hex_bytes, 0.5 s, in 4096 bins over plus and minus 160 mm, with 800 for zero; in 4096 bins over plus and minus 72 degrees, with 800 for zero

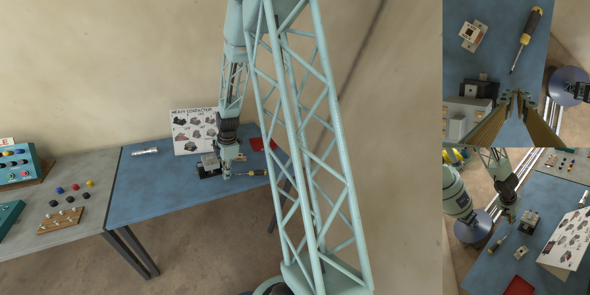R 28 677 620, 1 100 -1, 32 -1 -95, 7. Base. Head -20 38. Camera 725, 0 61 79, 100 0 0

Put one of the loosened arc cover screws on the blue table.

8007FE882800800800E6B800800800800800
